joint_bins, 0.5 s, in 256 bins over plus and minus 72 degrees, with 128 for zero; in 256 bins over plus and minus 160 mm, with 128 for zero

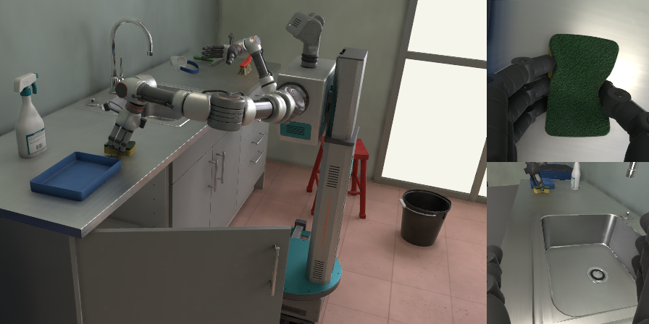R joints 34 34 21 108 115 -93 52, 551 -323 1087, 23 97 -7, 96 -22 15, 126, tips 0 -75 145, 23 74 147, 0 74 147, -23 74 147. L joints -48 106 50 88 -87 71 -70, 581 536 948, 36 5 -93, 15 -99 0, 41, tips 0 36 145, 23 -21 147, 0 -22 148, -23 -22 147. Torso joints 575. Base. Camera -254 1896 1629, 25 -87 -42, -95 -30 7

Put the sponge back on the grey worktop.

128 128 128 128 128 128 128 255 128 128 128 128 128 128 128 128 128 128 128 128 125 131 127 125 131 127 127 52 128 128 128 128 128 128 128 128 128 128 128 128 128 128 128 128
